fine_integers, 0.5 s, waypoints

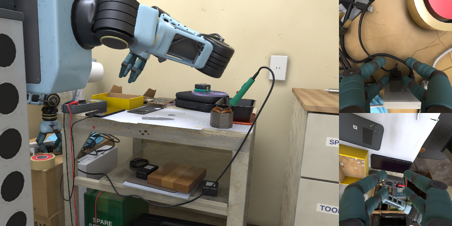R 435 -97 762, -7 45 -89, -99 -15 0, 28, tips 19 -22 131, 19 22 131, -19 21 131, -19 -22 131. L 502 294 424, 5 5 -100, -79 61 -1, 33, tips 18 25 131, 19 -24 131, -19 -17 129, -19 17 129. Base. Camera -526 -528 841, 94 27 -19, 28 -96 3
43511,-9668,76201,-21127,18144,5135,2753,1852,-2207,13089,1857,2166,13082,-1857,2143,13066,-1857,-2179,13086,50170,29450,42356,-13571,27639,359,3313,1840,2484,13124,1857,-2449,13125,-1857,-1726,12894,-1857,1739,12879,0,0,0

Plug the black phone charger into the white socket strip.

43508,-9671,76199,-21128,18145,5135,2780,1852,-2224,13094,1857,2174,13076,-1857,2177,13031,-1857,-2132,13102,50179,29464,44878,-13566,27632,368,3323,1839,2490,13120,1857,-2499,13127,-1857,-956,12590,-1857,958,12671,0,6,0
